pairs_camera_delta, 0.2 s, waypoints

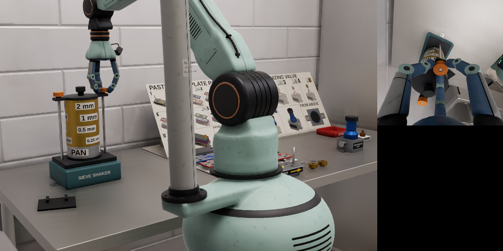R -275 -119 1468, 1 98 19, 48 16 -86, 26, tips 0 -21 147, 19 11 148, -18 11 147. Base. Camera 460, 0 -98 -20

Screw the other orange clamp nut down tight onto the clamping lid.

position x=+0 y=+0 z=+0 rotation rx=+0.0 ry=+7.8 rz=+1.6 grip=-18 thumb thumb_x=+0 thumb_y=+23 thumb_z=-14 index index_x=-30 index_y=-17 index_z=-23 middle middle_x=+28 middle_y=-17 middle_z=-22 | base forward=+0 left=+0 turn_left=+0.0
